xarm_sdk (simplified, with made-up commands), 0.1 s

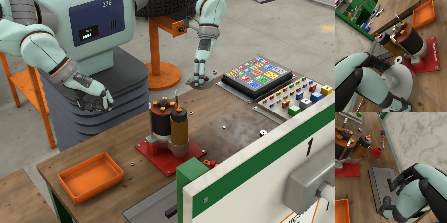R 447 -217 251, 0 1 -100, 76 65 0, 8, tips 15 25 91, 15 54 92, 6 36 62. L 396 158 178, 0 -1 -100, -63 78 -1, 71, tips 12 1 105, 18 -83 106, 3 -82 106. Base. Camera 1133 -520 795, -64 48 -60, 62 79 -3
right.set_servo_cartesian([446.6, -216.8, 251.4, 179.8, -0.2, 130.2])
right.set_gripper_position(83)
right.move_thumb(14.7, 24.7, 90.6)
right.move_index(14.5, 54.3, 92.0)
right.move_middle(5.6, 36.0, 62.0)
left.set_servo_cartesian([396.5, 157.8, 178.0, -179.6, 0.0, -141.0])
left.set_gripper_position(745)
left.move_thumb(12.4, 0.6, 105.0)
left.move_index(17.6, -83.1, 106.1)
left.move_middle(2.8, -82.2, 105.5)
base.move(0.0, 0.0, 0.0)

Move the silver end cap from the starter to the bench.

right.set_servo_cartesian([446.8, -216.9, 251.6, 179.8, -0.2, 130.2])
right.set_gripper_position(88)
right.move_thumb(14.8, 24.7, 90.5)
right.move_index(14.5, 54.2, 91.9)
right.move_middle(5.6, 36.1, 62.1)
left.set_servo_cartesian([392.1, 192.5, 135.7, -180.0, 0.0, -142.0])
left.set_gripper_position(588)
left.move_thumb(12.6, -26.4, 104.0)
left.move_index(16.8, -67.6, 108.4)
left.move_middle(3.7, -70.3, 104.6)
base.move(0.0, 0.1, 0.0)
